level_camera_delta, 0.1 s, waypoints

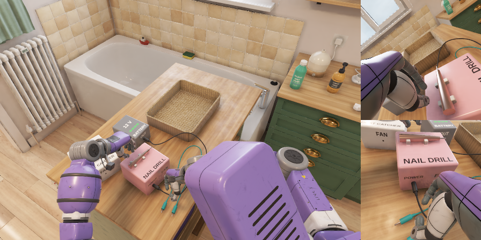R -55 825 456, -25 91 -33, -37 23 90, 13, tips 17 27 106, 17 67 108, 6 43 74, -10 41 66. L -209 750 593, 13 97 22, -48 26 -84, 12, tips 15 -34 124, 21 -60 125, 4 -60 125, -12 -61 122. Base. Camera 886, -1 70 71, 100 2 0

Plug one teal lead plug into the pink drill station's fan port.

R505503491506474504501t500500500i500500500m499500501r500500499 L500500500501500500501t500500501m500500500 B500500500
